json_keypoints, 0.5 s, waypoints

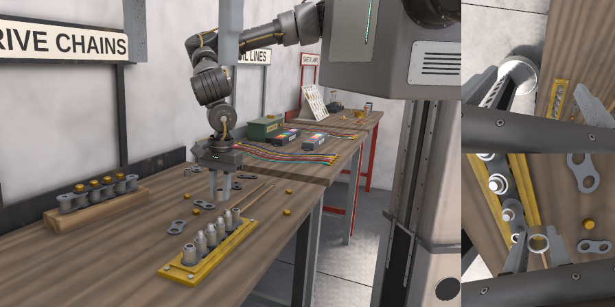R 392 -126 98, 0 0 -100, 83 -55 0, 26. L 482 380 448, -1 0 -100, 77 -64 0, 110. Base. Camera 470 760 440, -11 -96 -25, -99 11 3
{"right": {"points": [392.5, -125.7, 218.3, 372.8, -113.3, 98.3, 411.5, -139.0, 98.3]}, "left": {"points": [482.2, 380.8, 567.6, 531.3, 338.6, 447.4, 431.8, 422.3, 447.7]}, "base": [0.0, 0.0, 0.000]}

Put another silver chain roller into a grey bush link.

{"right": {"points": [373.3, -79.5, 212.1, 364.9, -74.1, 92.1, 381.7, -85.2, 92.1]}, "left": {"points": [481.4, 380.3, 568.1, 530.6, 338.1, 448.0, 431.0, 421.7, 448.2]}, "base": [0.2, 0.0, 0.000]}
